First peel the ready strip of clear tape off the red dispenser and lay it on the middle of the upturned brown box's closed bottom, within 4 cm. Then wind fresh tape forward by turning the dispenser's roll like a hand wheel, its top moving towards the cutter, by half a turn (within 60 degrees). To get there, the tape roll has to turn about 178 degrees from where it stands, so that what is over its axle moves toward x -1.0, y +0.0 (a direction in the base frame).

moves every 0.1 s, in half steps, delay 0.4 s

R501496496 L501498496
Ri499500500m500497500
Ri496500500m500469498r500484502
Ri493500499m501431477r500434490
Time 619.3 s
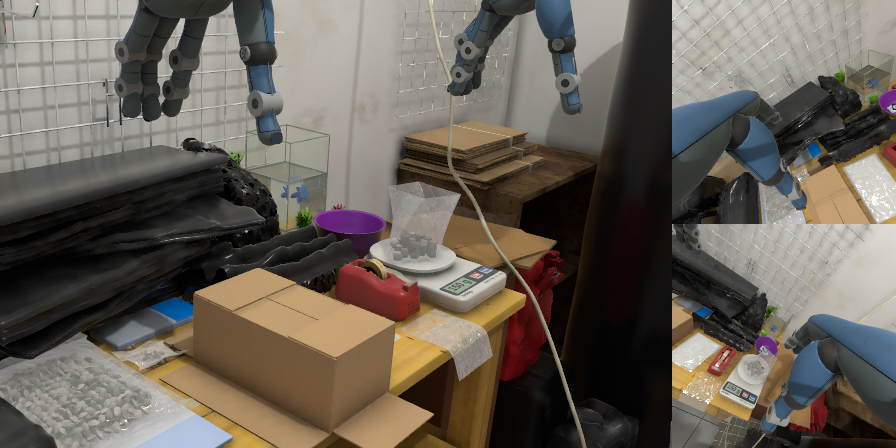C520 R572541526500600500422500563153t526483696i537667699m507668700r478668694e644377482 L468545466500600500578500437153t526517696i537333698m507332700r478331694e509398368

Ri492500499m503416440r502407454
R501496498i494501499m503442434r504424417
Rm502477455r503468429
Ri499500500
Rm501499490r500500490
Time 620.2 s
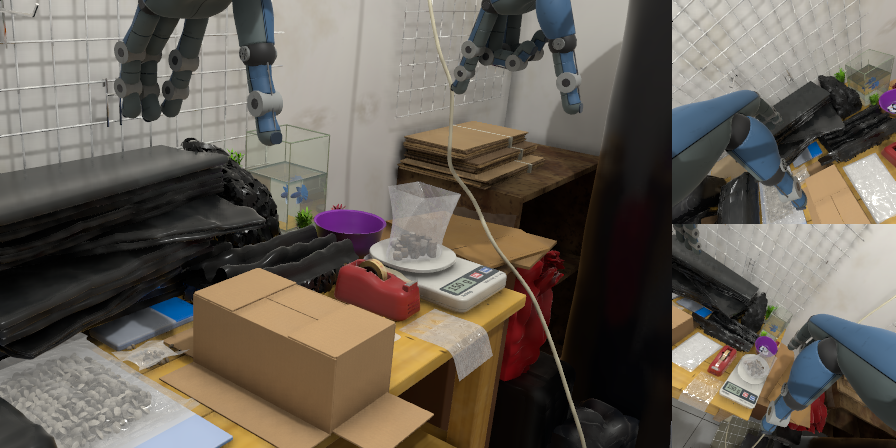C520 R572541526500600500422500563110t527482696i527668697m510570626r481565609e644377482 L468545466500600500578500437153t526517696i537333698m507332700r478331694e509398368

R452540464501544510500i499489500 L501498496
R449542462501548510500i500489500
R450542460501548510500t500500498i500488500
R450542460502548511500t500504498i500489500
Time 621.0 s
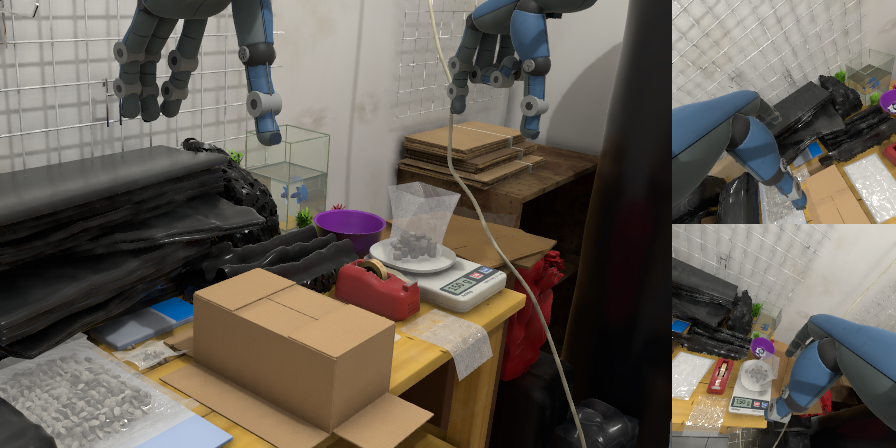C520 R563549520493600501445496584081t527498698i526641700m511570620r481564606e619381475 L468545466500600500578500437153t526517696i537333698m507332700r478331694e509398368

R450546460501546510500t500511500i504488480
R452548464502546511500t500511500i504490483e397568435
R452550464502546511500t500510495i502490491e419570464
R456552464501546510500t501510490i501490498e436572489
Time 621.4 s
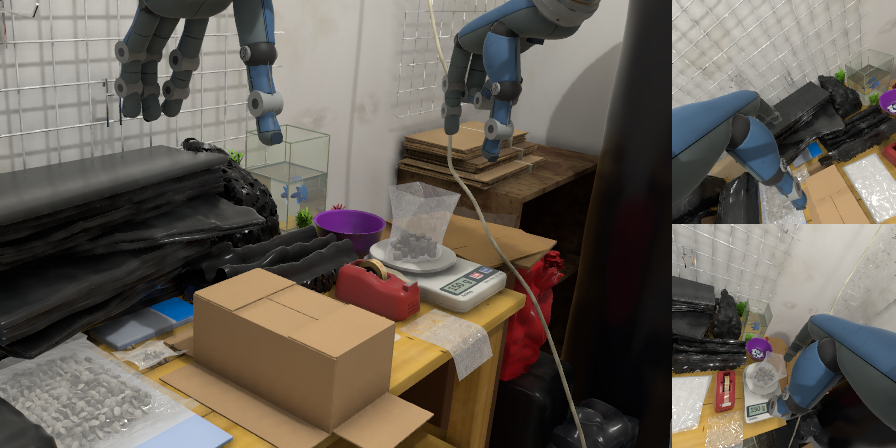C520 R554556514487599504471492595060t527511698i526625699m511570620r481564606e597388465 L468545466500600500578500437153t526517696i537333698m507332700r478331694e509398368

R458556466501548510500t502511484i501488500e451576523
R463560469501548510500t502512483i501495500e457582537
R466564471500548512500t501510488i500495499
R471566474500546512500t500508495i500498500
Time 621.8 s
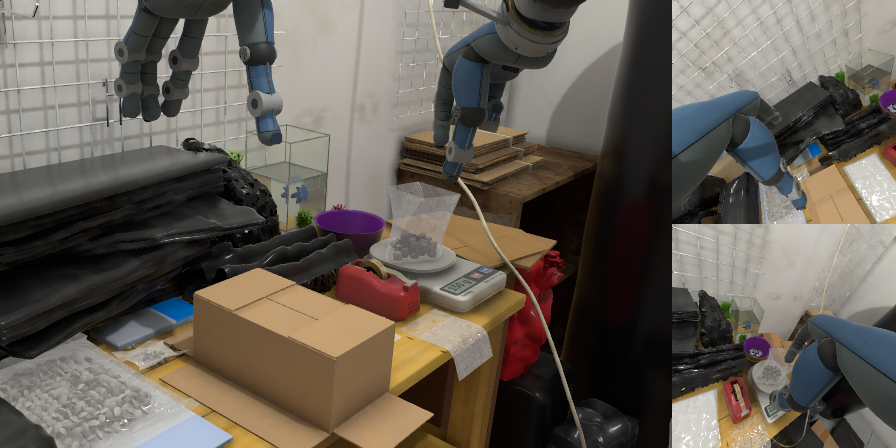C520 R546564509483598509498491600038t527526697i531610679m511570620r481564606e581397455 L468545466500600500578500437153t526517696i537333698m507332700r478331694e509398368

R473568475500546512500t500506499i500498500e459592523
R476568478500546512500t500506500e472600546
R480572480500546512500t500506500e478602552
R488580485500540512500
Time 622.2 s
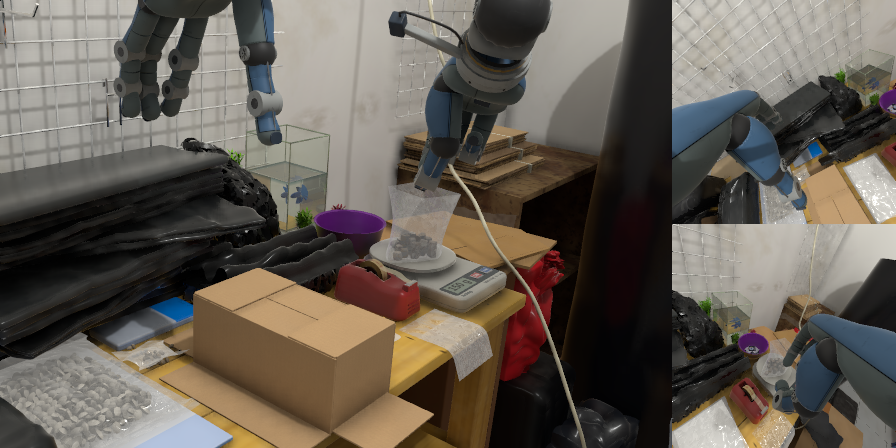C520 R539573505481597515526490596018t529541677i532600679m511570620r481564606e574409458 L468545466500600500578500437153t526517696i537333698m507332700r478331694e509398368

R492592490499526509500t500504500
R495590492498514506500t501500499i501497499m500500499
R499578494t501504497i501493497m500500496r500501496
R501552498501500503500t500501499i500498499m500500499r500501500
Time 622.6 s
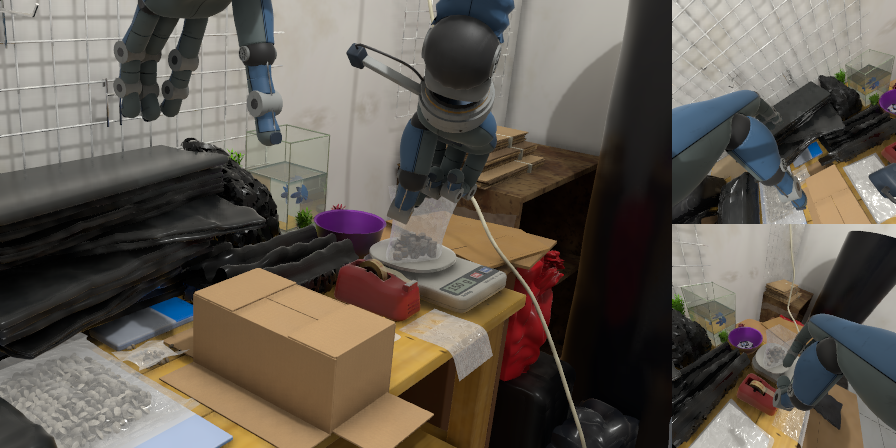C520 R535584501480596520551492586009t529549676i532598679m511570620r481564606e568423462 L468545466500600500578500437153t526517696i537333698m507332700r478331694e509398368

Rt499501501i499503501m500500502
hold
Rt500500501
hold
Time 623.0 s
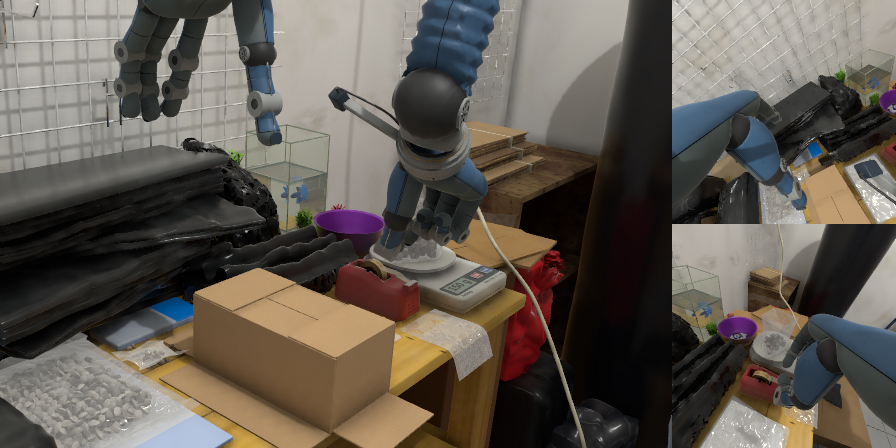C520 R533599501479595523562494579004t530552675i533595677m511570618r481564605e564438465 L468545466500600500578500437153t526517696i537333698m507332700r478331694e509398368

hold
hold
hold
R502494497
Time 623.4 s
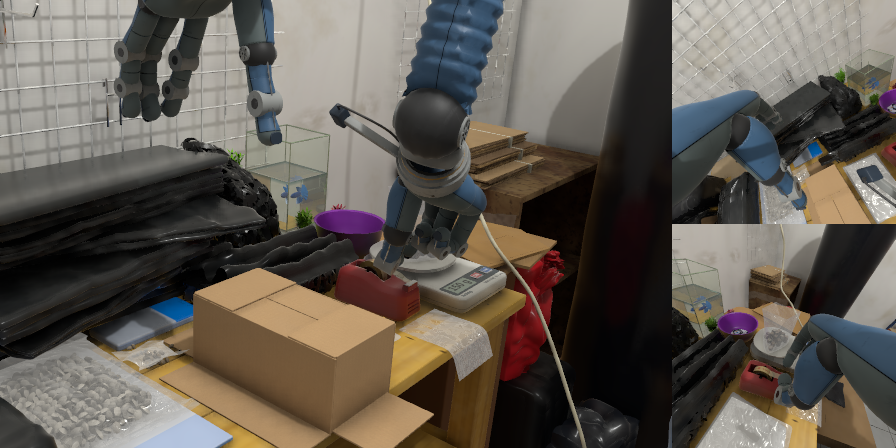C520 R533603501478595523561495579005t529553676i532597678m511570620r481565606e563441465 L468545466500600500578500437153t526517696i537333698m507332700r478331694e509398368

hold
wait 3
R501500498
R501504498
R500508500
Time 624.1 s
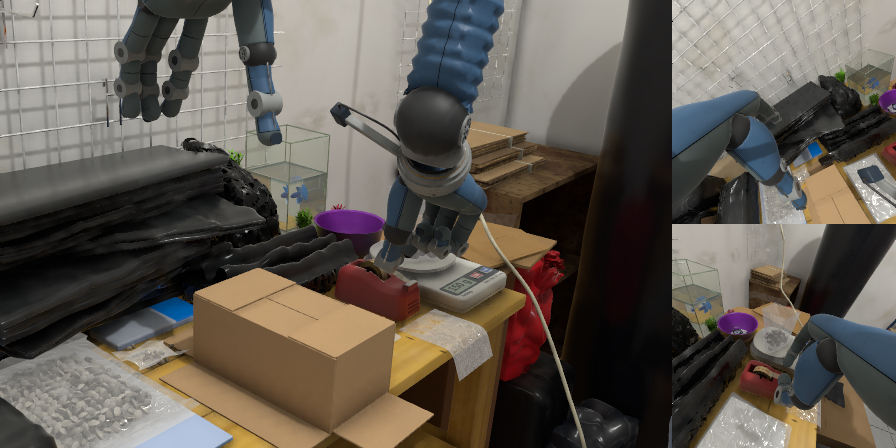C520 R534602500478595523561495579005t529553676i532597678m511570620r481565606e563441465 L468545466500600500578500437153t526517696i537333698m507332700r478331694e509398368

R500510500
R500512500
R501514498
R502514497
R502512497
